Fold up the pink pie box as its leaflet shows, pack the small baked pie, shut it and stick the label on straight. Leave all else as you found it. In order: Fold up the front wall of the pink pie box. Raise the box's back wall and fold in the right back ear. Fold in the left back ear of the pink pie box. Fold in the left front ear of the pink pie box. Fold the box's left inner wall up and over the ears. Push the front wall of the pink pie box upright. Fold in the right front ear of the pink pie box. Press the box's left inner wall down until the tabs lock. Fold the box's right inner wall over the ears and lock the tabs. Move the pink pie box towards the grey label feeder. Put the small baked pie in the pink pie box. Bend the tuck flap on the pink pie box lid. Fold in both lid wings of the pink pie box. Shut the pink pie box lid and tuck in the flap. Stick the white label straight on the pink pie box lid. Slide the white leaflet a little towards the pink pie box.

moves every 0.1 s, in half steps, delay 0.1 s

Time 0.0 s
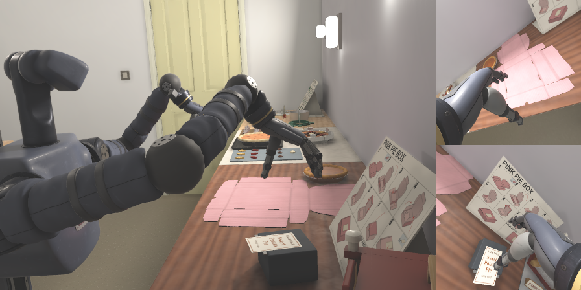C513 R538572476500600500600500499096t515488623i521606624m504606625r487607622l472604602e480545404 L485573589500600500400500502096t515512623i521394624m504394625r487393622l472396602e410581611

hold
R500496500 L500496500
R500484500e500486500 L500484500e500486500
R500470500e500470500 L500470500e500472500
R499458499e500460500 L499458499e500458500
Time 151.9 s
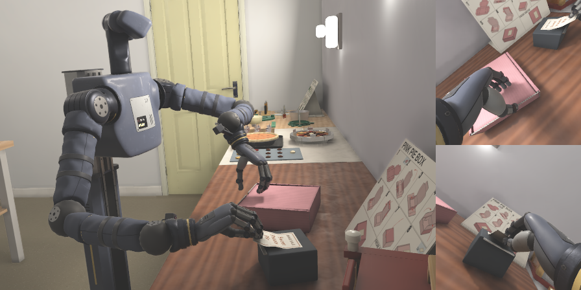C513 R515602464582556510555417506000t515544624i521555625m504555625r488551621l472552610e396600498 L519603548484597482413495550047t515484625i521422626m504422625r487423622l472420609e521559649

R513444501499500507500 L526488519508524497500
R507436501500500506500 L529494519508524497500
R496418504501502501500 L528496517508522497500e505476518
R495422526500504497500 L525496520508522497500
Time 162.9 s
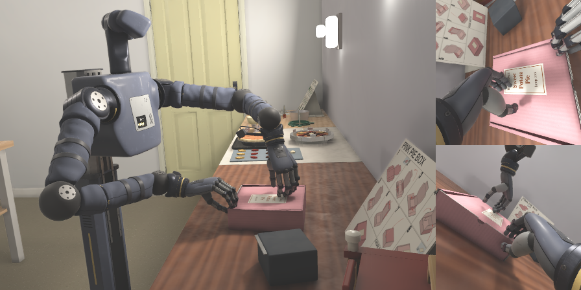C513 R502613537564576492576435491019t515530625i521563625m503565626r488563622l473566610e400583481 L541608551499597524473476593044t515484625i521427625m504423625r488422622l472420609e523547641

Rr500501500 L461508472i500491501m500499500
L445508498
Rr500501501 L438508514i501493500e505496515
Rm500496499 L437510518i502495500
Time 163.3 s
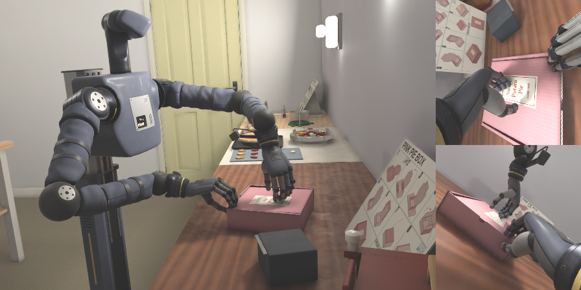C513 R502613537564576492576435491018t515530625i521563625m504564625r488563621l473566610e400583481 L534608545500597524473477593047t515484625i519422626m504422625r488422622l472420609e522548635

L436510517
R500500500 L440504515i502499500
R500472500e508486491 L462474511i502500501
R501444499m500496500e514478485 L486444506i502501501
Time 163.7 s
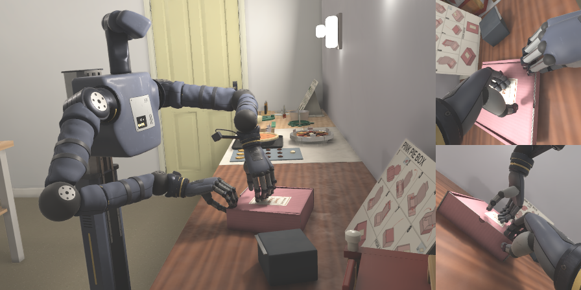C513 R502613537564576492576435491018t515530625i521563625m504563625r488564622l473566610e400583481 L521608548500597524473477594049t515484625i521418625m504422625r488422622l472420609e523547639

R501454501m500501501e510484490 L497452503i500504500
R499482501m500503501 L497484503
Li499503499
hold
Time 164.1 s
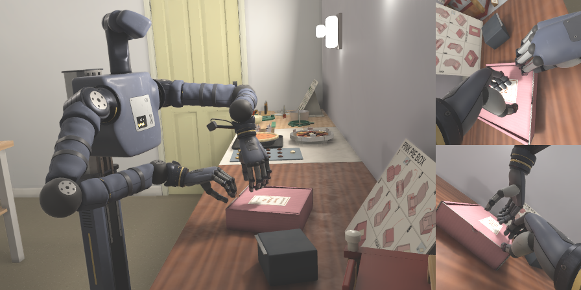C513 R502605537564577493576436491017t515530625i521563625m504562625r488564622l473566610e401580479 L519600549499597525473476593047t515484625i522421626m504422625r488422622l472420609e523543639

hold
L500500500
R499500501
R497498503
L500500497
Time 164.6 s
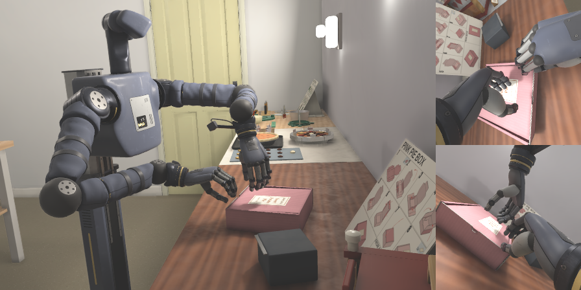C513 R502605537564577492576436491018t515530625i521563625m504563626r488564622l473566610e401580479 L519600549499597525473476593046t515484625i521423625m504422625r488422622l472420609e523543639

hold
L500500500
hold
B500500499
B500500491
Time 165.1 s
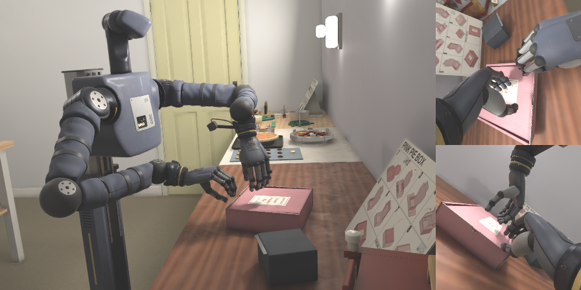C513 R501605537564577492576436491018t515530625i521563625m504563626r488564622l473566610e401580479 L519600548499597525473476593046t515484625i521423625m504422625r488422622l472420609e523543639

B500500477
R499500499 B500500461
R497500497 L496498496 B500500448
R497500497 B500500438
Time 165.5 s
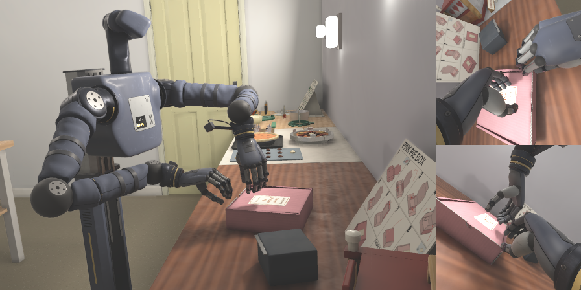C513 R497605532563577488576436486018t515530625i521563625m504563626r488564622l473566610e393580480 L515600541500597525479476595046t515484625i521423625m504422625r488422622l472420609e525543631

B500500432
R499498499 L500500500 B500500431
B500500434
B500500442
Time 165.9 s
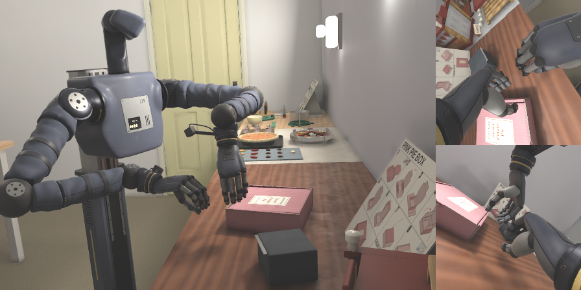C513 R479605514559577476571436471018t515530625i521563625m504563626r488564622l473566610e368580485 L499600520505597524499476597046t515484625i521423625m504422625r488422622l472420609e527543607

B500500453
B500500466
R503500503 L503500503 B500500481
hold
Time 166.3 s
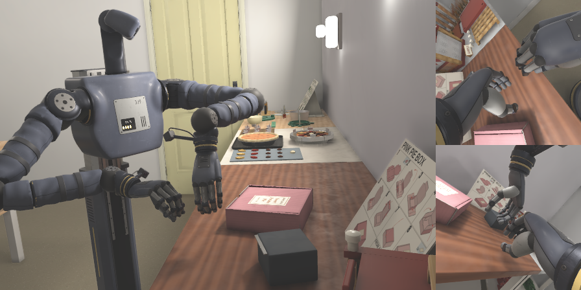C513 R464605504555577468566436461018t515530625i521563625m504563626r488564622l473566610e350580492 L485600507509597523513476596046t515484625i521423625m504422625r488422622l472420609e525543589

R503500503 L503500503
hold
hold
hold
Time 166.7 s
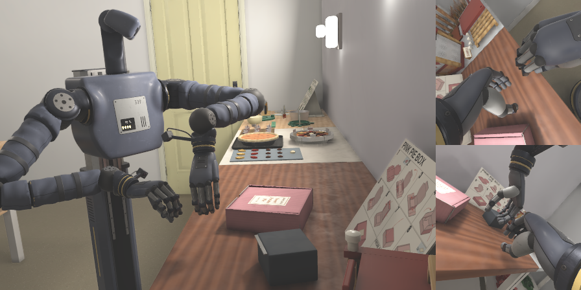C513 R464605504555577467566436460018t515530625i521563625m504563626r488564622l473566610e349580492 L484600507509597523514476596046t515484625i521423625m504422625r488422622l472420609e526543588

R500496500t500496500i500504500m500504500r500504500l500503500 L528492505496486507500t500496500i500504500m500504500r500505500l500505500
R500492500t500488500i500512500m500512500r500510500l500510500 L558486508492474514500t500489500i500511500m500511500r500511500l500506500
R501488501t500480500i500519500m500518500r500517500l499519500 L573484510489470517500t500490499i500504500m500502500r499505500
R501488501t500475500i500524500m500523500r500523500l499520499 L570484510489468517500t500498500i500501500m500502500r500503500l500503500
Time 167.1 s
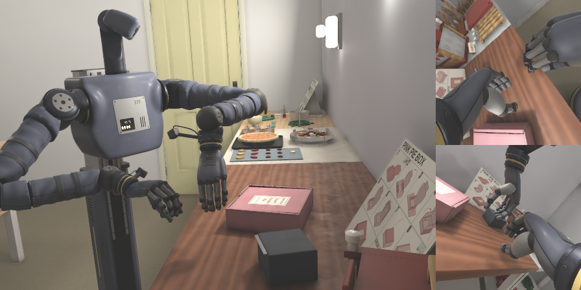C513 R464604504555577467566436460027t515526625i521568625m504568626r488568622l473570610e349580492 L490598507502598521506479598037t515480625i521428625m504427625r488428622l472424609e529544593

R500490500t500475500i500525500m500525500r500522501l500520496 L565486509489468517500t500499500i500501500m500501500r500503500l500505500
R499490499t500477498i500522498m500524499r500522500l501516494 L565486509489470517500t501486496i499509498m500507498l500505500
R499490499i500513498m500515499r500514499l500512495 L568484509489470517500t500498500i500502500m500503500l500503500
R500490500r500510499l499507496 L570486510489468517500t500495499i500502500m500502500e516502545
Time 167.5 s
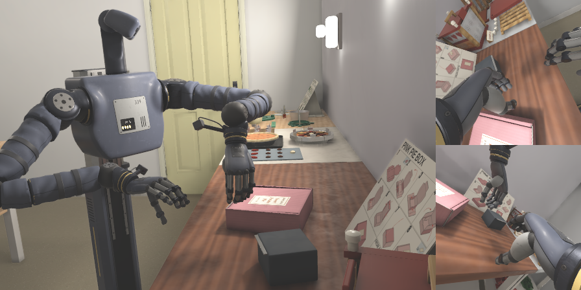C513 R464602504555577467566436460090t515494625i521600625m504599626r488597623l472597606e349579492 L504595509485598511485487598025t515472624i521432625m504431625r488433622l472430609e534546604

R499490499 L567490510491468516500t501487496i500507498m500504499e513502542
R498490496 L565492509491470516500t500501500i500500501m500501500e510506539
R498490496 L565494509489470517500t500495499i500503500m500502500e508510538
R498492496 L567498510489470517500t499511503i500496501m500499501e507510537
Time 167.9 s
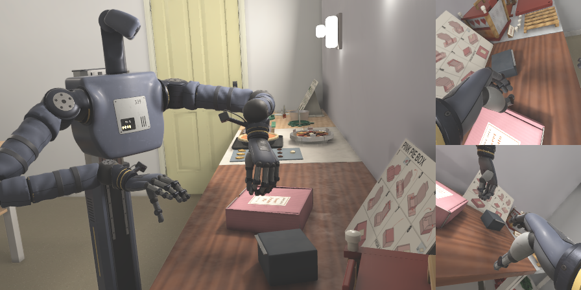C513 R464599504555577467566436460096t515488623i521606624m504606625r487607622l472601604e349578491 L519592511471596498463491593011t516462621i521438624m504435624r488433622l472431609e537547614

R498492496 L566500512489470517500
R497490494 L564500510489468517500i500497501
R497492494 L564504510491468516500
R497494494 L565502509491468516500
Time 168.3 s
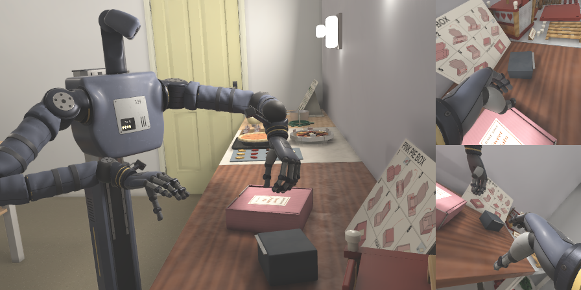C513 R463598503555577467566436460096t515488623i521606624m504606625r488607622l472601604e348576490 L533592512461590483444491582023t515472624i521434625m504434625r488433622l472431609e538550622

R497494494 L564502510489470517500
R498492493 L566502512489470517500
R498492493 L564502510489468517500
R495494493 L564502510489468517500
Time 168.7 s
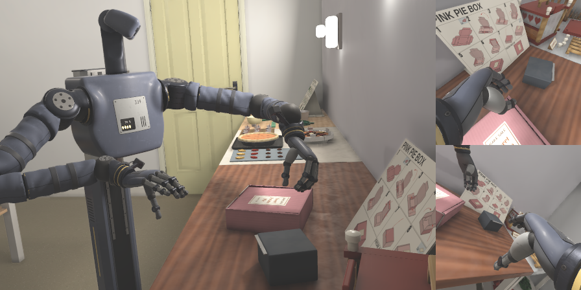C513 R463596501555577467566436460096t515488623i521606624m504606625r488607622l472601604e347575490 L547592514455583466427488568024t515473624i521433626m504434625r488433622l472431609e538552627

R495494493 L564506510491470516500
R497492492 L563508509491470516500e499504510
R498492493 L563510509489468517500e500504506
R498494493 L564516510489468517500
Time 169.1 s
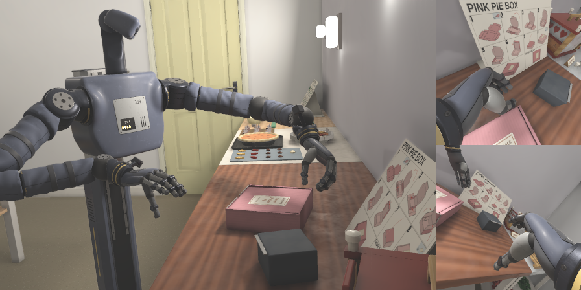C513 R462595500555577467566436460096t515488623i521606624m504606625r488607622l472601604e346573489 L561593515455574450415483550024t515473624i521434626m504434625r488433622l472431609e538554629

R495494493 L563522512489470517500
R495494493 L561524510491470516500
R497494492 L560526509491468516500
R497494492 L561528508489468517500
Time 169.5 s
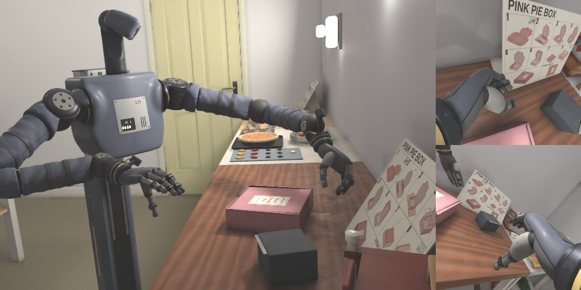C513 R461593498555577467566436460096t515488623i521606624m504606625r488607622l472601604e345571489 L575597517459563434409474531024t515473624i521434626m504434625r488433622l472431609e537557630

R495494493 L561530508489468517500
R497492494 L560530506491470516500
R498492493 L551532490492472514500
R497494492 L537534475493476513500
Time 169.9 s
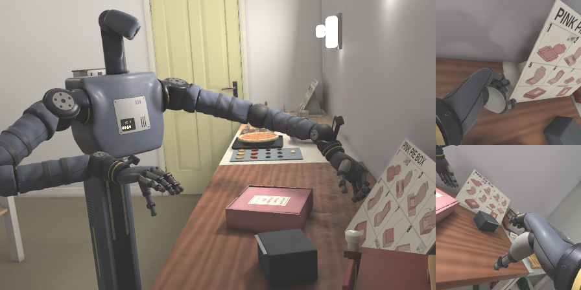C513 R461592496555577467566436460096t515488623i521606624m504606625r488607622l472601604e344569488 L589603518469553421408463512024t515473624i521434626m504434625r488433622l472431609e536561626

L519522477496486507500
hold
hold
R500498503
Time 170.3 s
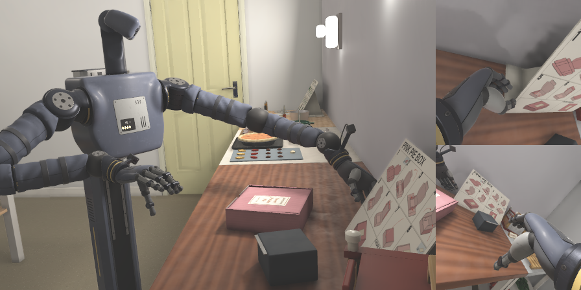C513 R460591495555577467566436460096t515488623i521606624m504606625r488607622l472601604e343568488 L594607514475548416409458503024t515473624i521434626m504434625r488433622l472431609e534563618

hold
hold
L500500497
hold
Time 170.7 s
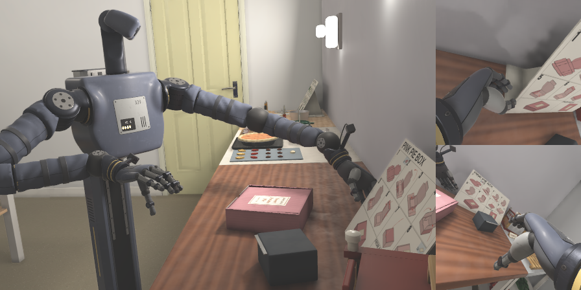C513 R460591495555577467566436460096t515488623i521606624m504606625r488607622l472601604e343568488 L594607514475549416409458503024t515473624i521434626m504434625r488433622l472431609e534563618

hold
hold
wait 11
L492498473t500498500i500503500m500501500r500503500l500502500
L485498451t500495500i500506500m500505500r500506500l500505500
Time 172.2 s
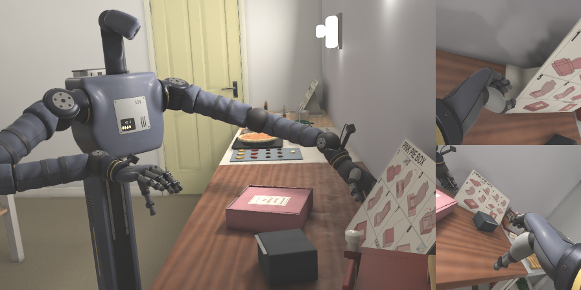C513 R460591495555577467566436460096t515488623i521606624m504606625r488607622l472601604e343568488 L594607514475549416409458503024t515473624i521434626m504434625r488433622l472431609e534563617

L487500452i500506500r500506500l500505500
L493500469t500496500i500506500m500505500r500506500l500505500
L497500486t500496500i500506500m500505500r500506500l500505500
L500498494i500506499m500505500r500506500l500505500
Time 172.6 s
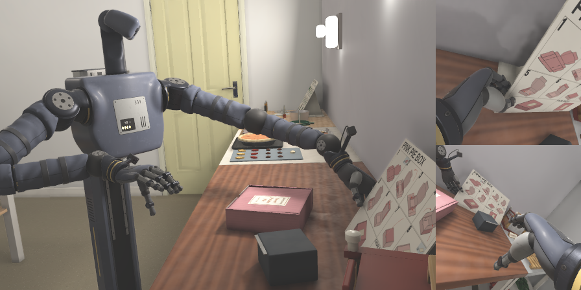C513 R460591495555577467566436460096t515488623i521606624m504606625r488607622l472601604e343568488 L592607505475549416409458503013t515468624i521440626m504439625r488440622l472436609e531563608

Lt500496500i500507499m500505500r500506499l500505500
L499500499t500496500m500505500r500505499l500505500
L495500506t500496500i500503500m500505500l500505500
L489500512t500498499i500500499m500500499r500501500l500506500e510496528
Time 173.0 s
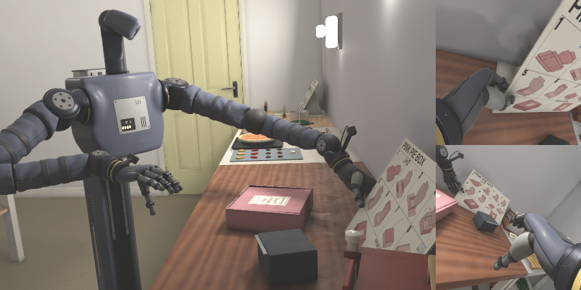C513 R460591495555577467566436460096t515488623i521606624m504606625r488607622l472601604e343568488 L592607504475549416409458503002t515464624i521448625m504446625r488447622l472443609e531563607

L482500522500496500500t501493497i500503498m500500499e516494545
L477500528t501487495i500506497m500501498r500502499e516494556
L473500529500496500500m500502499r500503499e513498556
L474500528500496500500i499507498
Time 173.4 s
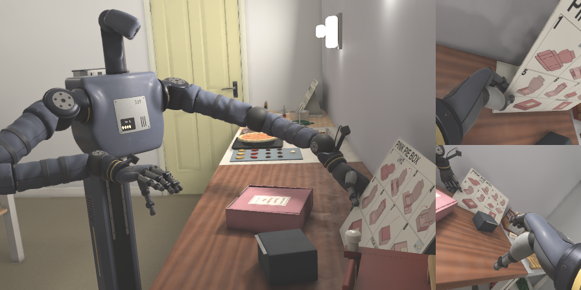C513 R460591495555577467566436460096t515488623i521606624m504606625r488607622l472601604e343568488 L588607508477549416409458501000t515462624i521448625m504447624r487447622l472449609e534562616

L480500522500496500500
L485500516m500502499r501503499l500501500
Lt501488496
hold
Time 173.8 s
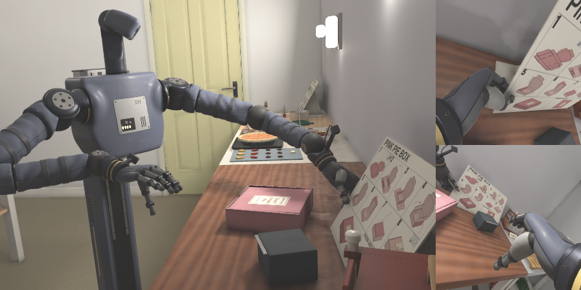C513 R460591495555577467566436460096t515488623i521606624m504606625r488607622l472601604e343568488 L584607513479549415409459498000t515462624i521448625m504447624r487448622l472449609e535562625

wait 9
Lr500504498
hold
hold
hold
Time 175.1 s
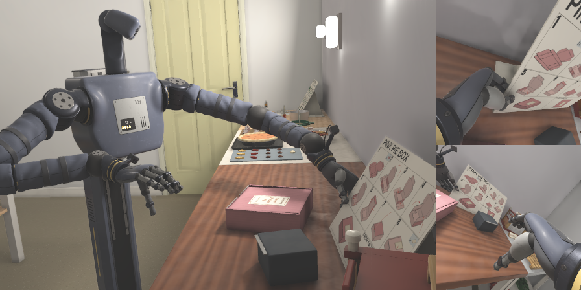C513 R460591495555577467566436460096t515488623i521606624m504606625r488607622l472601604e343568488 L584607513479549415409458499000t515463624i521448625m504447624r487448622l472450609e535562625

Lt500491497i500506498m500501500r501503499
Lt500496499i500502499r500501500
Lt500501500i500499500m500499500r500499500l500499500
Lt500502500i500498500m500498500r500498500l500498500
Lt500503500i500497500m500496500r500496500l500496500
Lt500504500i500496500m500495500r500496500l500495500
Lt500511500i500486500m500488500r500486500l500483500
Lt500518500i500483500m500481501r500478500l500477500
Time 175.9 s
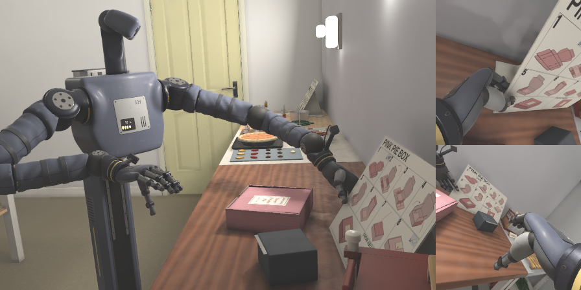C513 R460591495555577467566436460096t515488623i521606624m504606625r488607622l472601604e343568488 L584607513479549415409458499009t515467624i521444625m504442624r487444622l473444609e535562625

Lt500524500i500478500m500479501r500474500l498476501
Lt500526500i500473500m500478501r501480500l498475498
Lt500527499i500471500m500475500r501479500l499477495
Lt500520499i500476499m500476500r500480499l501482494
